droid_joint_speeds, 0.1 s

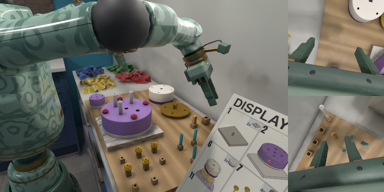R joints 111 37 -110 84 -135 97 -117, 619 -295 192, 35 -33 -88, -68 -73 0, 39. L joints 123 46 -115 127 -124 87 -119, 447 190 192, 34 3 -94, 9 -100 0, 91. Torso joints 341. Base. Camera 256 -721 431, 29 87 -40, 95 -32 -1

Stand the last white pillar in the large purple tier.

[-0.27, -0.28, 0.10, -1.13, 0.27, -0.46, -0.68, 0.65, 0.00, 0.00, 0.00, 0.00, 0.00, 0.00, 0.00, 0.17, 0.000, 0.000, 0.000, 0.00]
